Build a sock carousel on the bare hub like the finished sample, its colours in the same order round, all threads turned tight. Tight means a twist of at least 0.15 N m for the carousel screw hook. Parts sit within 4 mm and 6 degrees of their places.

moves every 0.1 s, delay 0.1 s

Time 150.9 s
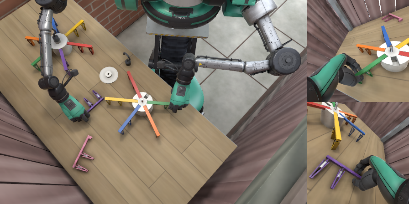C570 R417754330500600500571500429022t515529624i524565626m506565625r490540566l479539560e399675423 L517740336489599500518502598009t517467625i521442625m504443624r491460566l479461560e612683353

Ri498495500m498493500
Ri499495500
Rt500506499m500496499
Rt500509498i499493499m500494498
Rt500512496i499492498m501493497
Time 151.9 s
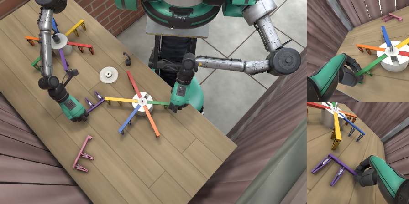C570 R417754330500600500571500429003t516541624i521559627m504558626r490540566l479539560e399675423 L517740336489599500518502598009t517467625i521442625m504443624r491460566l479461560e612683353

R501485500 Lt499499500i500500501m500499501
R503469499 L500498499t499500500i500501500m500501500
R513461492496498500500 L500484499t500501500i500499500m500499500
R526463485493497498500 L499469497502499501500t500501499i500499499m500499499
R538467478490496497500 L496465486510494505500t500501500i500497500m500498500e500485496
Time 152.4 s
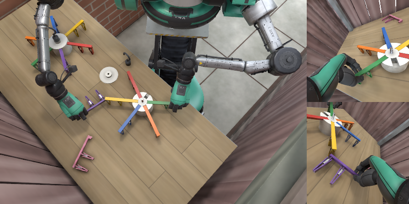C570 R420743328500600496572497431003t516541624i521559627m503557625r490540566l479539560e398670424 L517736336489599500517502598012t517469626i521441625m504442624r491460566l479461560e612682353

R544470474488496496500 L492471473518488508500t500504500i500496500m500496500e497487495
R546472472488495495500 L489478464523484511500t499508500i501490501m501490501e493493495
R546472471488495495500t500506498m501497500 L487483462525483513500t499508499m501490501e491499495
R546472471487496495500t500508498m501496500e506518481 L487486462526483513500t499505499i502494500m501492501e487502494
R546472472487496496500t501511497m502494500e507517479 L488487462526483513500e483503493
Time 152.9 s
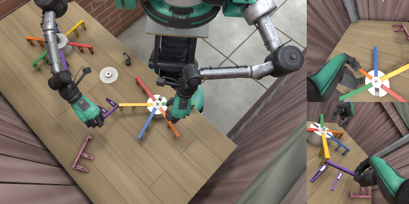C570 R443727313508597476576479439004t514540624i521558626m504559626r490540566l479539560e399676419 L511723322469590529496468595030t516476625i522431626m505432625r491460566l479461560e610677351

R546471473487496496500t502515495m501492498 L488486463526482513500m501499500
R546472473487495495500t503517493m501491496 L489487463526482513500
R546472472487495495500t502515493m500491495 L489488464525482513500m501500500
R543474473488496496500 L487490466525482512500
R528484483492498497500t498496500m498498497 L481496475522484511500
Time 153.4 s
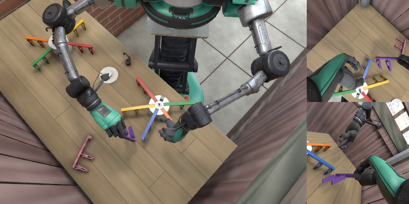C570 R468713297518588456579460452000t517546622i521554625m505559627r490540566l479539560e405686406 L503715304439560551483426565032t516477624i524430625m506430625r491460566l479461560e599679347

R510494494t497494501 L476502486517488509500
R500499501499500500500t496493502m498496497 L482503496509493505500
Rt497495502m500494497 L492500500503497501500
Rt499500501m501494497
R500500500t501506499m502495498
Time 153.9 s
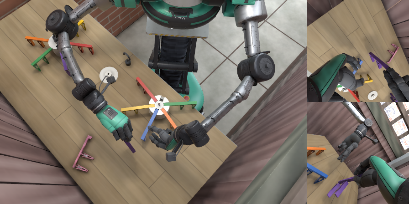C570 R472710294520586452579457455002t513537625i520552624m503556624r490540566l479539560e408689401 L495715298426542552482413545032t516477624i524430625m507430625r491460566l479461560e587681346

hold
hold
Rt501509497m500501502
R499501501t502513494m500502502
Rt502514493m500502502
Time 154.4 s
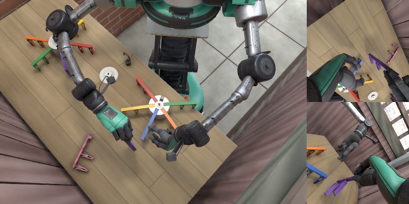C570 R472710294520586452579457455000t515540624i520552625m504558626r490540566l479539560e408689401 L495715298426542552482413546032t516477624i524430625m507430625r491460566l479461560e587681346

Rt502513493m500499500
Rt500504499m500495498
Rt499500501m500493496
Rt499499501
Rt499500501
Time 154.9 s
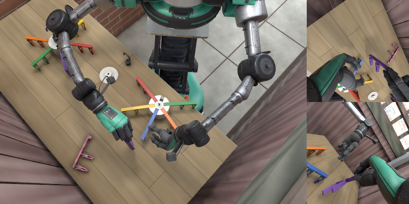C570 R472710294520586452579457455000t515543623i520554625m504559626r490540566l479539560e408689401 L495715298426542552482413546032t516477624i524430625m507430625r491460566l479461560e587681345

R506498500495500505500t500502500 L504498501505497502500
R516497498485499514500t500504499 L511494502515491503500
R524495498478499522500t501506498 L516491503522487504500
R527494498475498524500t501508497 L518489504524486505500
R526494497475498524500t501508496 L518489505524486505500e515505505
